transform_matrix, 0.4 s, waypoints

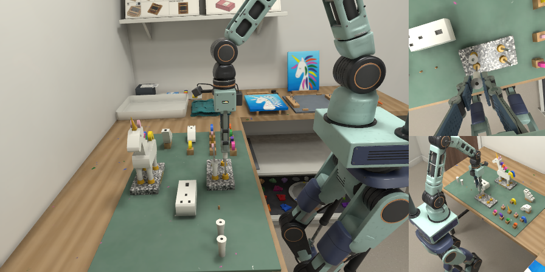R 421 40 154, 0 0 -100, 1 -100 0, 21. Base. Camera 453 825 547, 3 -91 -42, -100 -2 -4
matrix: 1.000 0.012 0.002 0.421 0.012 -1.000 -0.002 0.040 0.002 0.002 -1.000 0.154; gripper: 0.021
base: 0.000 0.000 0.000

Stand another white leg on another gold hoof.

matrix: 1.000 0.012 0.003 0.421 0.012 -1.000 -0.002 0.040 0.003 0.002 -1.000 0.146; gripper: 0.016
